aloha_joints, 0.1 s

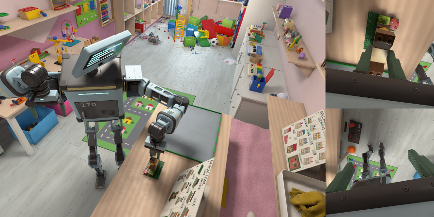R joints 141 35 -78 97 -59 114 -108, 399 -164 426, 0 0 -100, 0 -100 0, 110. L joints 97 56 -71 102 85 -100 14, 485 323 142, -1 1 -100, -50 -87 0, 31. Torso joints 460. Base. Camera 1150 167 1081, -73 19 -65, 19 98 8
[1.691, 0.983, -1.236, 1.787, 1.478, -1.749, 0.250, 0.28, 2.454, 0.603, -1.354, 1.692, -1.024, 1.995, -1.882, 1.00, 0.460, 0.000, 0.000, 0.000]

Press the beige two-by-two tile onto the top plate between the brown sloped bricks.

[1.670, 0.983, -1.244, 1.787, 1.465, -1.727, 0.248, 0.01, 2.455, 0.599, -1.355, 1.686, -1.026, 1.997, -1.884, 1.00, 0.459, 0.000, 0.000, 0.000]
